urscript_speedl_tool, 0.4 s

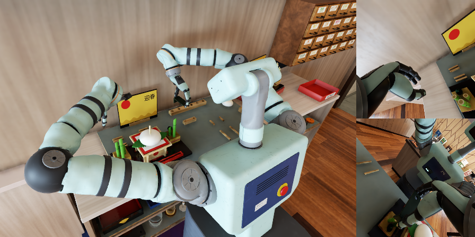R 42 534 809, -1 100 3, 62 3 -79, 71, tips 14 -4 105, 18 80 106, 3 80 105. L -266 530 633, 0 100 0, 79 0 -61, 22, tips 13 -22 105, 20 -57 105, 5 -57 105. Base. Camera 1584, 3 62 78, 100 -5 0

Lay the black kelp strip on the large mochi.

speedl(in_tool([-0.035, -0.002, 0.045, -0.01, 0.01, 0.12]), a=5) # right
rq_move(76) # right
set_thumb([0.000, 0.000, 0.000]) # right
set_index([0.000, 0.000, 0.000]) # right
set_middle([0.000, 0.000, 0.000]) # right
speedl(in_tool([0.001, 0.000, 0.000, 0.00, 0.00, 0.00]), a=5) # left
rq_move(186) # left
set_thumb([0.000, 0.000, 0.000]) # left
set_index([0.000, 0.000, 0.000]) # left
set_middle([0.000, 0.000, 0.000]) # left
set_base([0.000, 0.000, 0.000])
